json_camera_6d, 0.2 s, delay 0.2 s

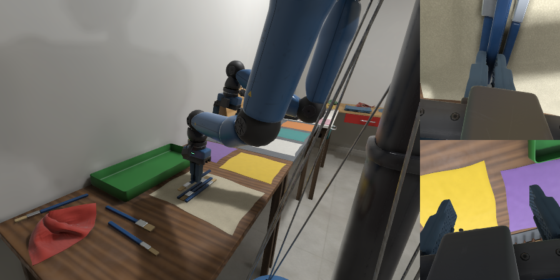R 64 -74 957, -16 91 38, -83 -34 45, 94. L -53 143 838, -5 95 32, 84 21 -50, 11. Base. Camera 456, 4 -95 -32
{"right": {"position": [0.064, -0.074, 0.957], "rotation": [-0.538, 0.242, -0.807, -0.827, -0.338, 0.450], "gripper": 0.094}, "left": {"position": [-0.053, 0.143, 0.838], "rotation": [0.541, -0.240, 0.806, 0.840, 0.211, -0.500], "gripper": 0.011}, "base": [0.000, 0.000, 0.000]}

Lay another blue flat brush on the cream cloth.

{"right": {"position": [0.064, -0.074, 0.957], "rotation": [-0.538, 0.242, -0.807, -0.827, -0.338, 0.450], "gripper": 0.094}, "left": {"position": [-0.052, 0.157, 0.846], "rotation": [0.539, -0.241, 0.807, 0.841, 0.212, -0.498], "gripper": 0.000}, "base": [0.000, 0.000, 0.000]}
